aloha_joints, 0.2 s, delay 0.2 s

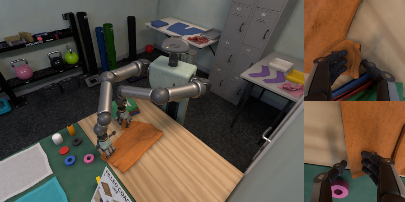R joints 103 12 -122 62 -69 24 54, 658 -143 819, 0 0 -100, 5 100 0, 35, tips 0 -28 145, 23 26 147, 0 25 147, -23 26 147. L joints 103 -22 -106 78 -72 17 -58, 406 -198 819, 0 0 -100, 38 -93 0, 36, tips 0 28 145, 23 -26 146, 0 -26 147, -23 -26 146. Torso joints 625. Base. Camera 1054 408 1824, -65 -37 -66, -52 86 3
[1.802, -0.380, -1.852, 1.354, -1.256, 0.288, -1.005, 0.28, 0.000, 0.028, 0.145, 0.023, -0.026, 0.146, 0.000, -0.026, 0.147, -0.023, -0.026, 0.146, 1.799, 0.213, -2.127, 1.090, -1.209, 0.424, 0.940, 0.28, 0.000, -0.028, 0.145, 0.023, 0.026, 0.147, 0.000, 0.025, 0.147, -0.023, 0.026, 0.147, 0.625, 0.000, 0.000, 0.000]

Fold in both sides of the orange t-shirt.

[1.799, -0.367, -1.849, 1.377, -1.252, 0.277, -0.995, 0.20, 0.000, 0.022, 0.145, 0.023, -0.021, 0.146, 0.000, -0.021, 0.147, -0.023, -0.021, 0.146, 1.796, 0.204, -2.127, 1.087, -1.212, 0.422, 0.946, 0.19, 0.000, -0.023, 0.145, 0.023, 0.020, 0.147, 0.000, 0.019, 0.147, -0.023, 0.020, 0.147, 0.624, 0.000, 0.000, 0.000]
